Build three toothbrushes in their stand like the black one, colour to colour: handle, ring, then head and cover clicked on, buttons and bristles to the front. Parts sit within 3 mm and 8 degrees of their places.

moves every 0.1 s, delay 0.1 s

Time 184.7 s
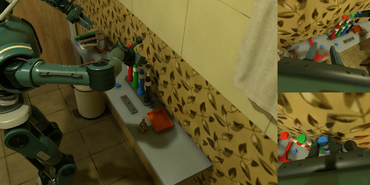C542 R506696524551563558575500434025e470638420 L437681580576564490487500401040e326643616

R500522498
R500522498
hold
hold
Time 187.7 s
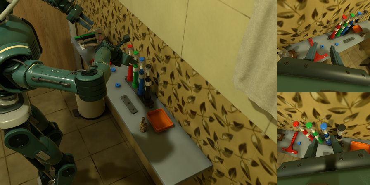C542 R491686509551564557575500434039e463635403 L437681580576564490487500401040e326642616

R470495478e486505476
R480496486e490502484
R490499493
hold
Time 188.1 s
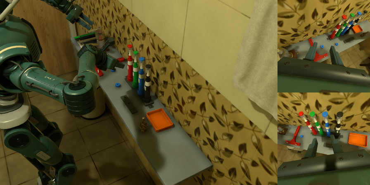C542 R478683499551564558575500434039e457636393 L437681580576564490487500401040e326643616

R500500500
hold
hold
R500500500
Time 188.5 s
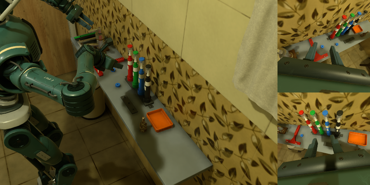C542 R477683498551564557575500434039e456636392 L437681580576564490487500401040e326643616

hold
hold
hold
hold
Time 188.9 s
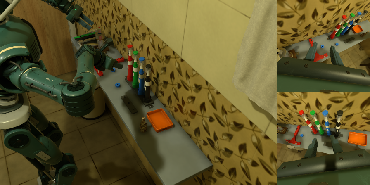C542 R477683498551564557575500434039e456636392 L437681580576564490487500401040e326643616

done
